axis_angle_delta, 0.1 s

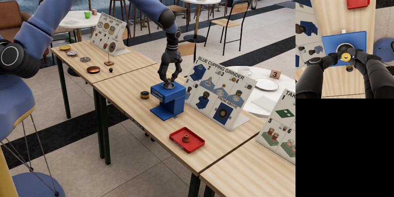R 525 -802 998, 0 0 -100, -74 67 0, 14, tips 0 -19 176, 15 17 178, -15 19 178. Base. Camera -725 -1130 1683, 79 29 -53, 36 -93 2

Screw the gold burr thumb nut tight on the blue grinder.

position: -0.1 0.0 0.1; rotation: -0.02 0.00 -1.00 24.1; gripper: 0.0; thumb: 0.0 1.8 -0.8; index: 0.0 -1.3 -0.5; middle: 0.0 -1.3 -0.4
base: 0.0 0.0 0.0
